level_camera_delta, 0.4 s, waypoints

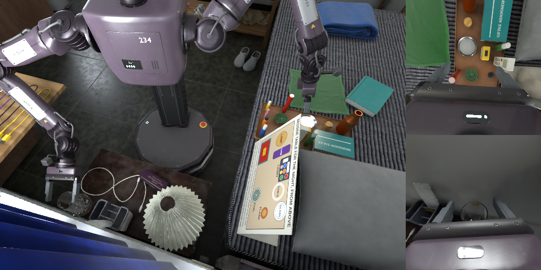R -556 821 211, -4 42 -91, -100 0 5, 92. L 445 720 607, 28 96 -9, -31 0 -95, 110. Base. Camera 973, -1 86 51, 100 1 0

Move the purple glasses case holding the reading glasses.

R503499501501499501500 L500500500 B500500500
